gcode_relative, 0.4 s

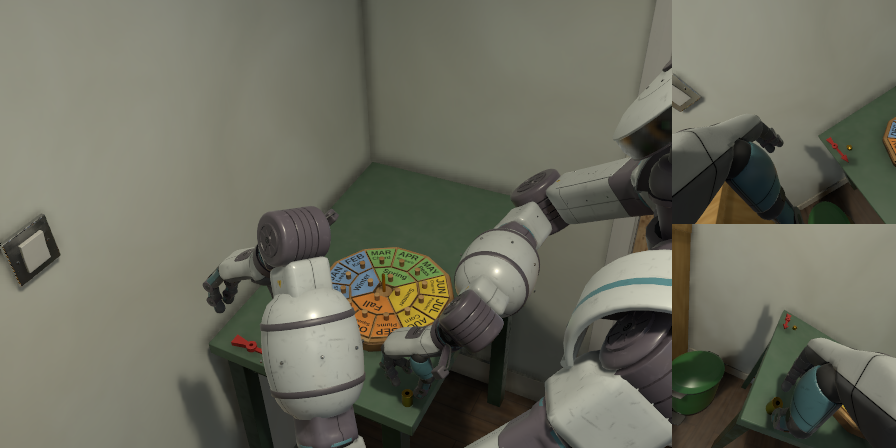R 474 27 56, 1 1 -100, 99 -12 1, 17, tips 21 32 153, 23 85 155, 8 54 93. L 673 188 315, 0 0 -100, -100 0 0, 119, tips 21 14 152, 30 -130 154, 6 -130 154. Base. Camera 45 871 1205, 43 -66 -62, -86 -50 -8

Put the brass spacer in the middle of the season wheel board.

T1 G91 G1 X0.9 Y-0.7 Z-15.0 A-0.1 B0.5 C0.0 S15.2
T1 M100 (thumb) -0.1 1.2 0.0
T1 M100 (index) 0.1 -2.8 0.1
